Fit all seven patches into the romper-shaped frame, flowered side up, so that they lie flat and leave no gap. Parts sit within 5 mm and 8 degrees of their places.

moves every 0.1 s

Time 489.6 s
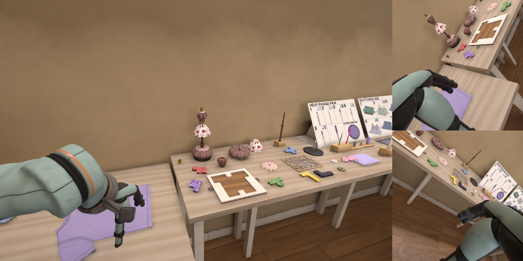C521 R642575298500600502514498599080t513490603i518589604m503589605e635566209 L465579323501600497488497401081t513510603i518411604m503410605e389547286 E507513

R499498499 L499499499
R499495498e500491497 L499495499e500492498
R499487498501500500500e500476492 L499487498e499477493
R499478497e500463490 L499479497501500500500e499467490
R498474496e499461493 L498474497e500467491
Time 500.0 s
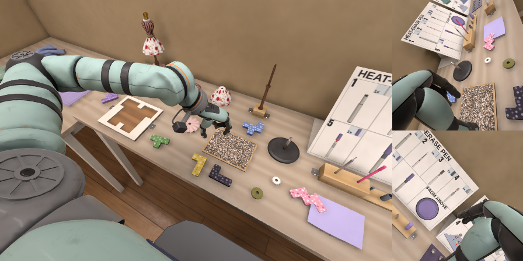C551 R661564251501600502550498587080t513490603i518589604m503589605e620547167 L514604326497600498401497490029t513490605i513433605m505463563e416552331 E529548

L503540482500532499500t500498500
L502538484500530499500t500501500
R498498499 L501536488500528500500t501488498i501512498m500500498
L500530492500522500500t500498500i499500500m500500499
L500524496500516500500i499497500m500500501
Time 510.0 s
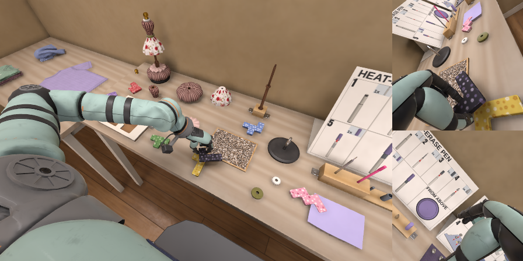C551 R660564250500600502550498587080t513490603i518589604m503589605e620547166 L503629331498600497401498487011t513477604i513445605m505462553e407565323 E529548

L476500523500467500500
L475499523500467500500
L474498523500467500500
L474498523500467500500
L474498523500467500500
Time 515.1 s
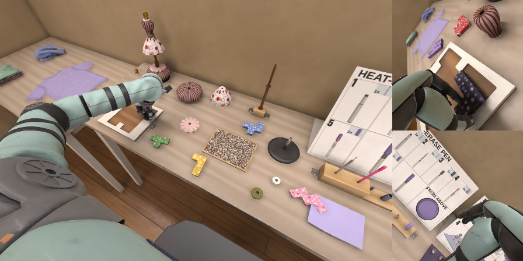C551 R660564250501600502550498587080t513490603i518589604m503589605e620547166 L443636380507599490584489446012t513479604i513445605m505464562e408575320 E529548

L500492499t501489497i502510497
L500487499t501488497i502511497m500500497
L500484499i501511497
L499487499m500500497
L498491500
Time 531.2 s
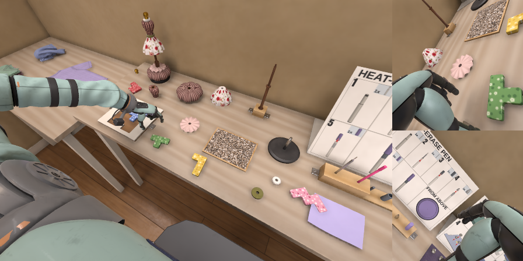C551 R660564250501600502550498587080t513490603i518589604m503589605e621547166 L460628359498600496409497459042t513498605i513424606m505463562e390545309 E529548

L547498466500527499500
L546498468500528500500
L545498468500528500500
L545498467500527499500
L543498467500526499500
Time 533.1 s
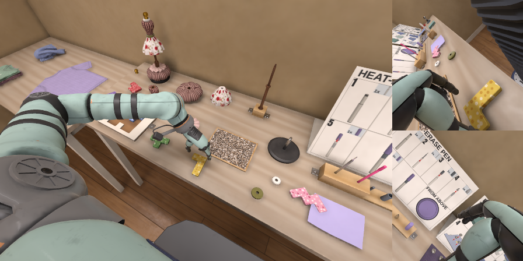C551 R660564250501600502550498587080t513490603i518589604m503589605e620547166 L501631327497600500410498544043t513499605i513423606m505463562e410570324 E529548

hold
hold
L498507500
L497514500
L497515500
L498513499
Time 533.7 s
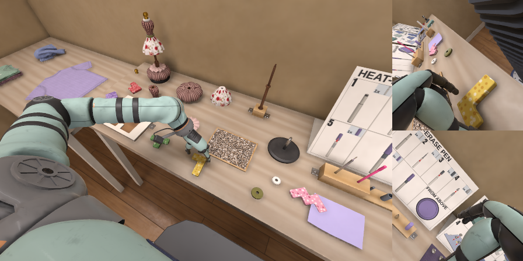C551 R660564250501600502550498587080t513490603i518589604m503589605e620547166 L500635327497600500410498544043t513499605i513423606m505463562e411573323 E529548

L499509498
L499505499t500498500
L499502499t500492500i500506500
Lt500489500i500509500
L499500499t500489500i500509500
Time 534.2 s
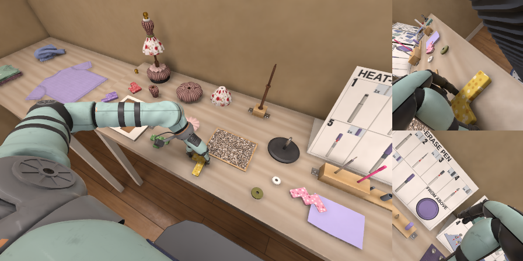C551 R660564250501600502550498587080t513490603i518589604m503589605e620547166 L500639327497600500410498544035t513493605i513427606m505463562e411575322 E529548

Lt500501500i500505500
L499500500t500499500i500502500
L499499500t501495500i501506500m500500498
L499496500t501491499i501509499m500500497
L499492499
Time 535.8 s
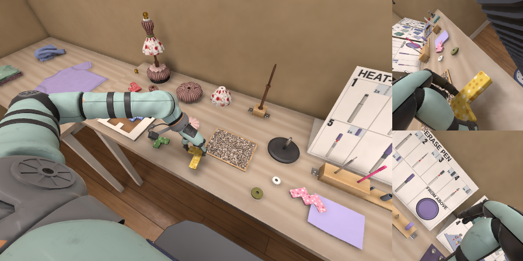C551 R660564250500600502550498587080t513490603i518589604m503589605e620547166 L496629330497600499406498535030t513489605i513431605m505462553e407568322 E529548

L464496527500480500500
L456498533499476500500
L452498536499475500500
L453498536500475500500
L456498537500475501500
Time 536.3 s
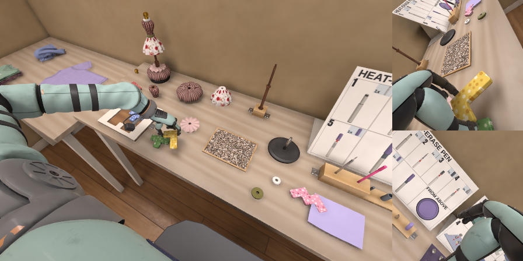C551 R660564250501600502550498587080t513490603i518589604m503589605e621547166 L473628350498600497401498489030t513489605i513431605m505462553e394555313 E529548

L457499538500474501500
L456500539500474500500
L455499538500475500500e496486495
L454498538500475501500t502488499i500511499
L454497540501474501500
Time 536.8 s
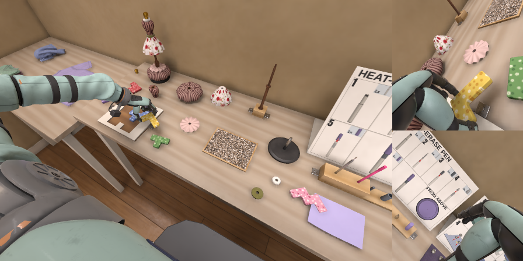C551 R660564250501600502550498587080t513490603i518589604m503589605e621547166 L448628374500600495418497443030t513489605i513431605m505462553e391547309 E529548

L454498540501474500500
L456499536500476500500
L460501531500478501500
L468504524500483501500
L478507516500489501500
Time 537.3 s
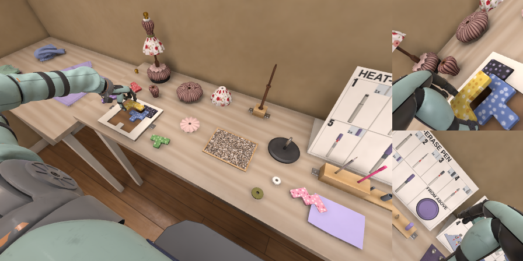C551 R660564250501600502550498587080t513490603i518589604m503589605e621547166 L426629392502600495446496416030t514489605i512431605m505462553e392550310 E529548

L489509508501494501500
L498508502t499488498
L501505500
hold
hold
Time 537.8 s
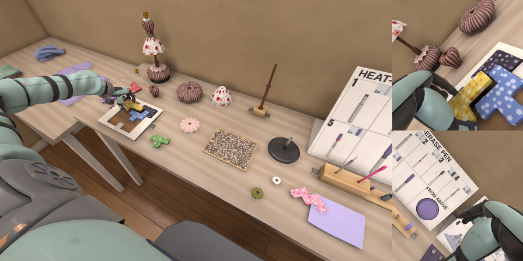C551 R660564250501600502550498587080t513490603i518589604m503589605e621547166 L425633394501600496449497414030t513489604i512431605m505462553e392554311 E529548

hold
hold
hold
L500498498
hold
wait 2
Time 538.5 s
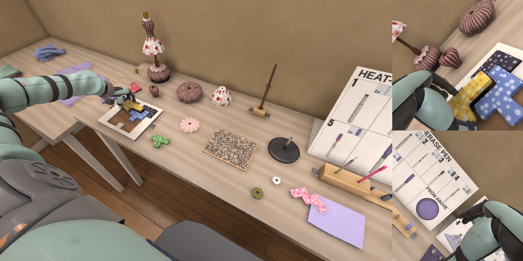C551 R660564250501600502550498587080t513490603i518589604m503589605e621547166 L425633393501600496449497414030t513489604i512431605m505462553e392553311 E529548

L500501500500500498500
L499504500499501498500
L499505499499501499500
L499505499
L500505499
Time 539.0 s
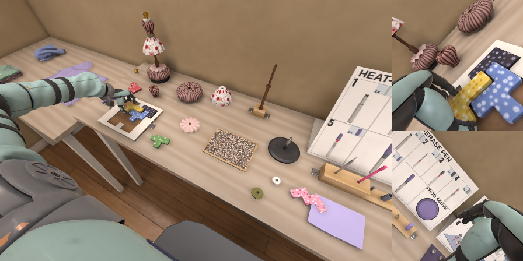C551 R660564250501600502550498587080t513490603i518589604m503589605e621547166 L425635393503600494448497414030t513489604i512431605m505462553e393556311 E529548

L500505499
L500504499
L501503499
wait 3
Lt501494500i501506500
L500499500t500501500i500501500
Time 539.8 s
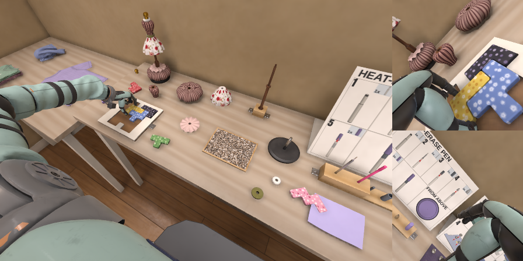C551 R660564250501600502550498587080t513490603i518589604m503589605e621547166 L425638393503600495448497414030t513489604i512431605m505462553e393558311 E529548

Li500499500
Lt500501500i500498500
Lt500501500i500497500
Lt500502500i500497500
L499497499t500505500i500494500m500501503
L499494499i500494500m500500505
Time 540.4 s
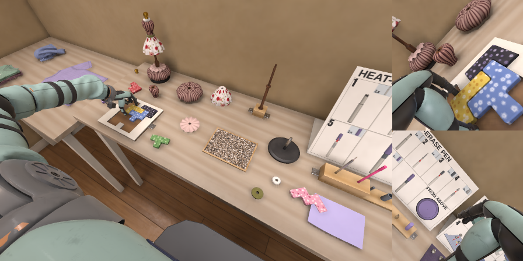C551 R660564250501600502550498587080t513490603i518589604m503589605e621547166 L425637393503600495448497414038t513494604i512425605m505463555e393558311 E529548

L499488499i500498500m500500505
L501481498t500502500m500500505
L511478488501498500500m500501504
L520479477501496501500t500501500i501500500m500501504
L526487467500496501500t500501500i500499500
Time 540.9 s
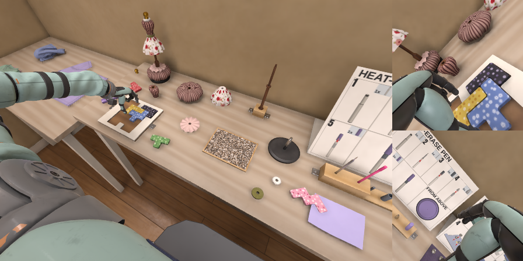C551 R660564250501600502550498587080t513490603i518589604m503589605e621547166 L431628387502600496452497412041t513497604i513424605m505464562e391546309 E529548

L530494461500495500500t500502500
L532499458500495500500i500499500
L533501457499495500500i500499500
L533501459500495500500
L533500460501495500500
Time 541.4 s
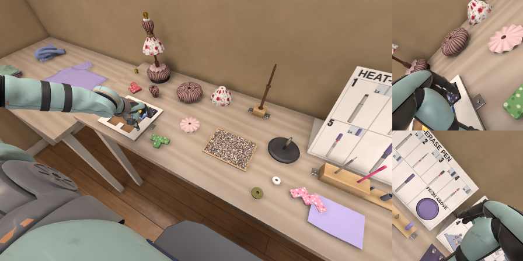C551 R660564250501600502550498587080t513490603i518589604m503589605e621547166 L449628364501600497461498408043t513499604i513423605m505464562e389539306 E529548

L530498462500495500500
L526498465500495500500
L521500473500497500500
L515503482500498500500
L507505491
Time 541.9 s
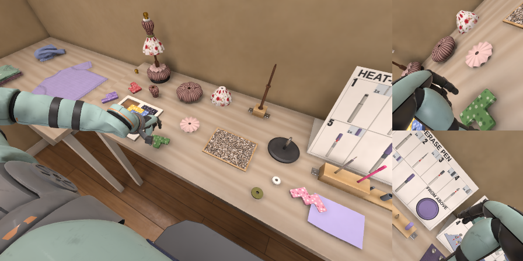C551 R660564251501600502550498587080t513490603i518589604m503589605e620547167 L461629350501600498467498406043t513499604i513423605m505464562e389547307 E529548

L500506497499500500500
hold
L499500499
hold
hold
L499505500e502503502
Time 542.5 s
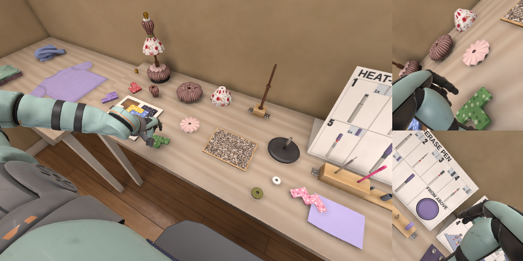C551 R660564250501600502550498587080t513490603i518589604m503589605e620547167 L461631350501600497467498406043t513499604i513423605m505464562e389549307 E529548

L499511500500501500500
L499513500
L498513500
L498509500
L499505498t500497500i500502500
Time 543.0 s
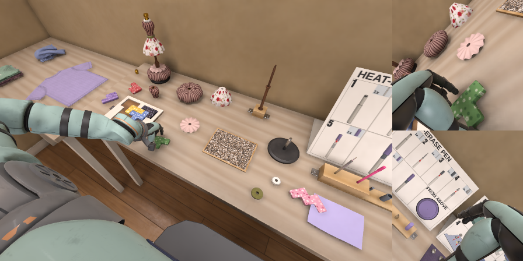C551 R661564251501600502550498587080t513490603i518589604m503589605e621547166 L460638350501600497466497406043t513499604i513423605m505464562e390555308 E529548

L500502498t500492500i500508500
L500500499t500488500i500511500
Lt500493500i500507500
Lm500500499
Lt501494500i501507500m500500497
Lt501490499i501510499
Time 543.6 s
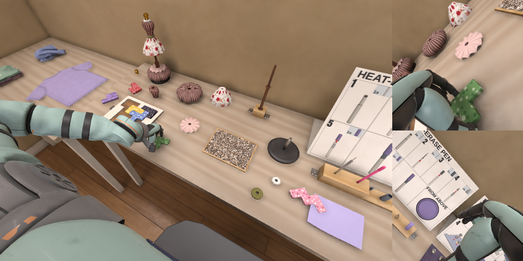C551 R661564251501600502550498587080t513490603i518589604m503589605e621547167 L461639350501600497466497406031t513491605i513431606m505464561e390556308 E529548

L499496499i501509499m500500497
L499492499t500488499i501511499m500500497
L499487500
L499485501i501512499m500500497
L500488501
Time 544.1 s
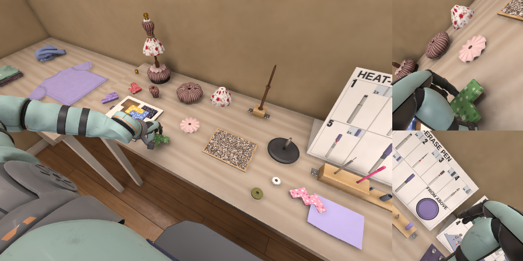C551 R661564251501600502550498587080t513490603i518589604m503589605e621547167 L460635350500600497466497406030t513490605i513432605m505464557e390552308 E529548

L500492500
L499495499m500500498
hold
hold
L495492503500495500500m500499498
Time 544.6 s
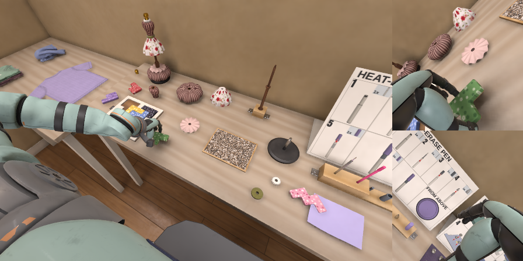C551 R661564251501600502550498587080t513490603i518589604m503589605e621547167 L460633350501600497466497406030t513490605i513432605m505463554e389550308 E529548

L489486508500489500500
L480488515500481500500
L471493522500474500500
L466497527500470500500
L463499529500468500500
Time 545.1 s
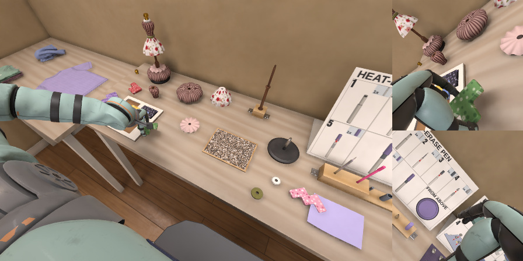C551 R661564251501600502550498587080t513490603i518589604m503589605e620547167 L447629361502600497505497400030t513490605i513432605m505462553e389546308 E529548

L463499528501467500500
L464499526501467500500
L463498527500467501500
L462498529500467501500
L464499530501469500500
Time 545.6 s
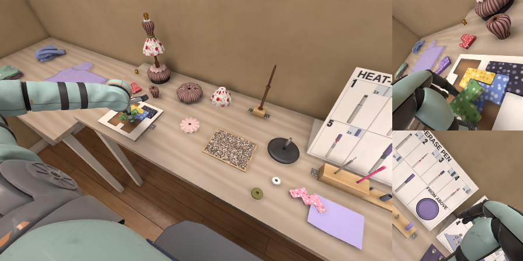C551 R661564251501600502550498587080t513490603i518589604m503589605e621547167 L426629377504600499564497423030t513490605i513432605m505462553e392551310 E529548

L468499527501472500500
L475502520500478501500
L483507513500485501500
L491508506501492501500t502488499i500511499
L497507501
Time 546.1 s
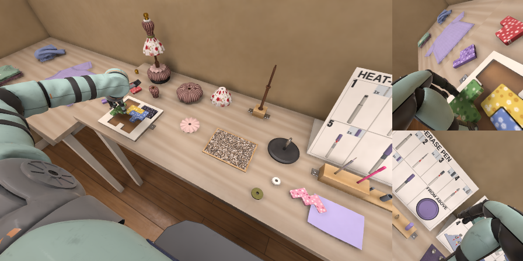C551 R661564250501600502550498587080t513490603i518589604m503589605e621547166 L414631386504600500587497450030t513490605i513432605m505462553e396559315 E529548

L499504499
hold
hold
hold
L499500500500502500500
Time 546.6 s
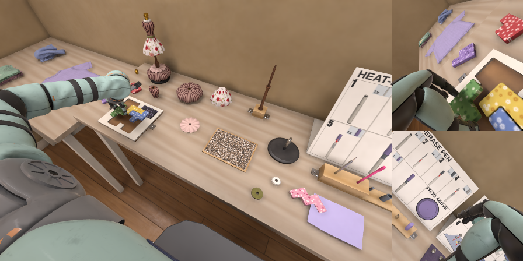C551 R661564251501600502550498587080t513490603i518589604m503589605e621547166 L413633387503600501587497450030t514490605i512432605m505462553e396559315 E529548

L499501499500504500500
L499502499t499489499
L499503499
L499503499
L499503499
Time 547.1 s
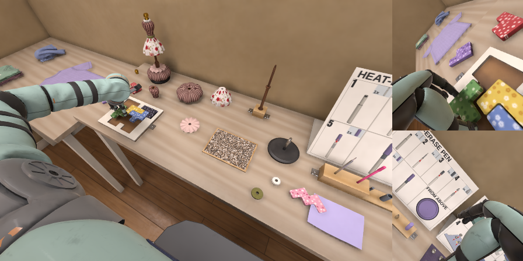C551 R661564251501600502550498587080t513490603i518589604m503589605e621547166 L413635387503600501585497447030t513490605i512432605m505462553e396560314 E529548

L499503499
L499502499
L499502499
L500502499
hold
